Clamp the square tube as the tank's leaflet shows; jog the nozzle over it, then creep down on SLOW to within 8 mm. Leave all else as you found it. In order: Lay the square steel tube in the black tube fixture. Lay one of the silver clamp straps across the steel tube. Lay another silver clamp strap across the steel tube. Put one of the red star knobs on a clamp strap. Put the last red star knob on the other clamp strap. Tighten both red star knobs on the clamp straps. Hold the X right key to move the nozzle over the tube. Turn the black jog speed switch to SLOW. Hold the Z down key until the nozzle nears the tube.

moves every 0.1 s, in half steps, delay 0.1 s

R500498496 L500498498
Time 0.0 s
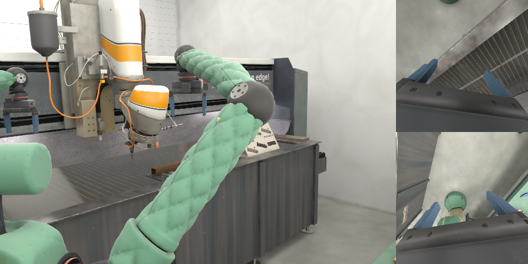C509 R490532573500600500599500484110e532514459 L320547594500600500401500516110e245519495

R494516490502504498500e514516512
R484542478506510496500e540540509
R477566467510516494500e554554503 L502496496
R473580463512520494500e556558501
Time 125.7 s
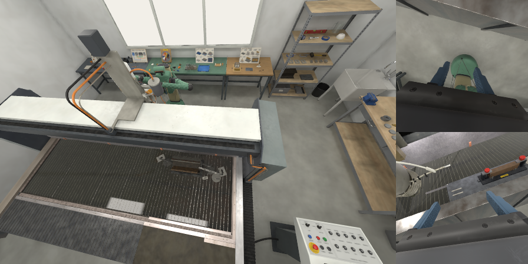C560 R209895705472554420406500533110e114893802 L317926700499600500402499518057e436907711

B508555477
B507552479
B507549480
B507545481
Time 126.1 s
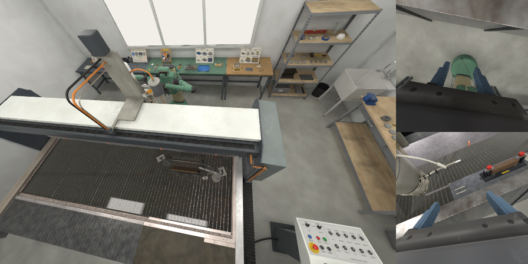C560 R223895704467554422408500539110e134893807 L329926691499600500403499525057e450907695

B506541483
B505536485
B504531487
B503527489
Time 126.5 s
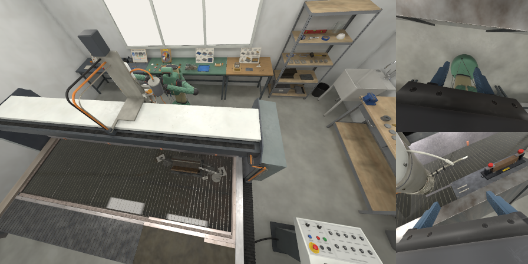C560 R232895702463554424410500543110e148893809 L338926685499600500404499529057e458907683

B503523491
B502518493
B502513494
B501508496
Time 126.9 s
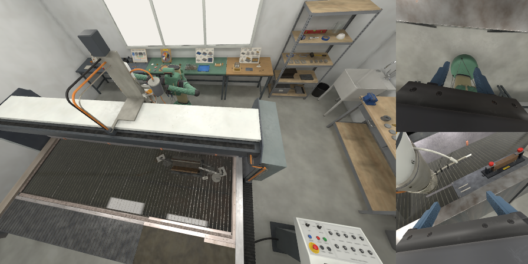C560 R237895701461554425411500546110e156893810 L342926681499600500405499532057e462907676

B500504498
B500503500
B499504500
B498507499
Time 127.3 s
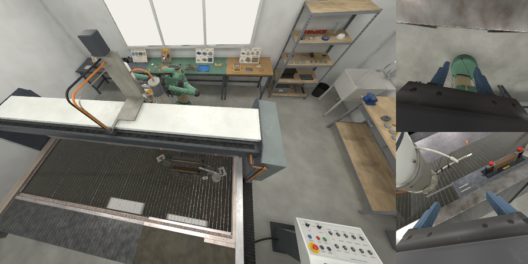C560 R238895701461554425411500546110e158893810 L343926681500600500405500532057e464907675

B498511499
B497515499
B496518499
B495522499
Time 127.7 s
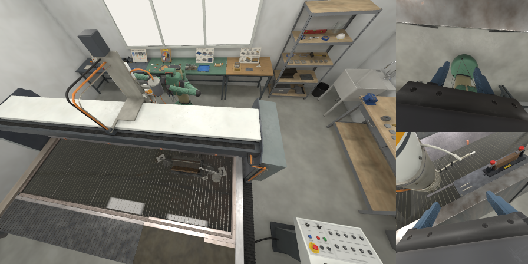C560 R244895701461554425411500546110e164892810 L349926680499600500405499532057e470907674

B495525499
B494528498
B493532498
B493535498
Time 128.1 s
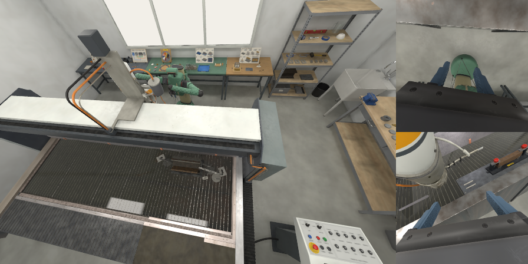C560 R256895700461554425411500547110e177893810 L361926679500600500406500533057e482907672

B492537498
B491540497
B491544497
B490546498
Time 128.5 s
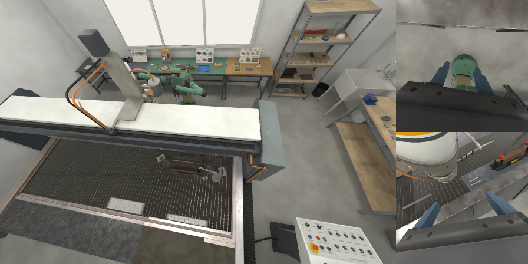C560 R273895699460554426412500547110e194893809 L378926677500600500406500533057e498907669

B489549497
B490551497
B489554497
B488556496
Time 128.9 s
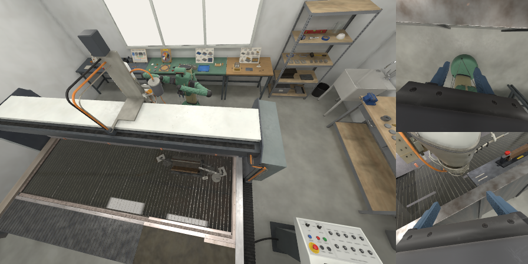C560 R294895697460554426412500548110e217893808 L399926674500600500406500534057e520907665

L503498503 B488559496
B487561497
B487562497
B486565496
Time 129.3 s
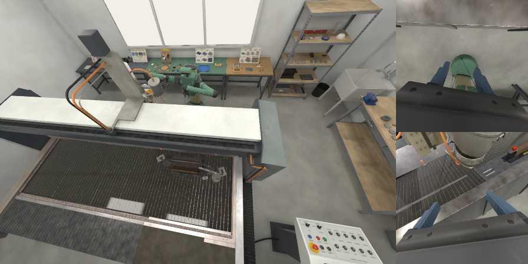C560 R320895694459554427413500549110e244893806 L425926670500600500406500535057e545907660

B486565496
B486568496
B486568496
B485569496
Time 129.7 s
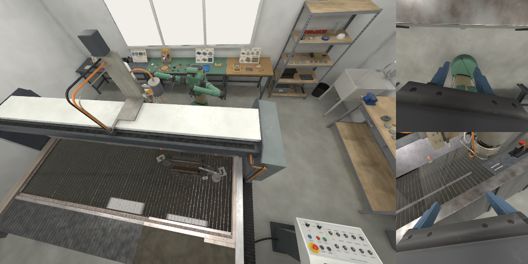C560 R349895691458554427413500550110e274893804 L453926666499600500407499536057e573907654

B485571495
B485570495
B485572496
B485572496
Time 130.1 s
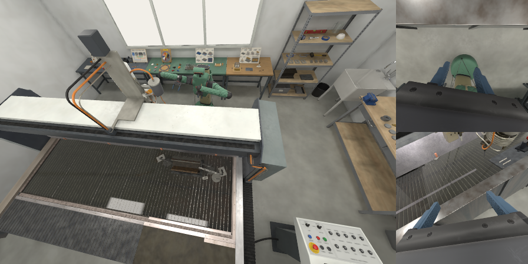C560 R379895688457554428414500551110e305893802 L482926661499600500407500538057e602907648

B485572495
B485574495
B485574496
B484574496
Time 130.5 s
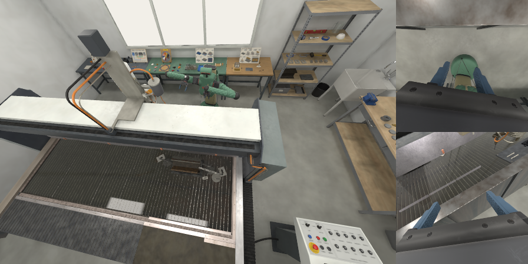C560 R409895683456554428415500552110e337893799 L512926655499600500408499539057e632907640

B484573496
B485572496
B485571496
B486568495
